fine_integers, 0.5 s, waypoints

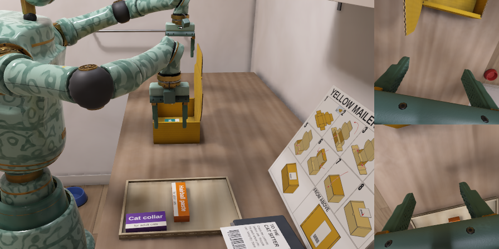R 521 -204 126, 1 -2 -100, 100 -6 1, 72. L 585 243 234, -1 1 -100, -100 6 1, 85. Base. Camera 473 -1164 542, 9 91 -40, 100 -10 1
52113,-20390,12592,22721,21395,-52,7191,58535,24309,23449,-21524,22862,158,8520,0,0,0

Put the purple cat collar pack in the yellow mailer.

48805,-32546,11608,27603,14564,-320,6891,58537,24341,23446,-21520,22856,165,8520,2,1,2
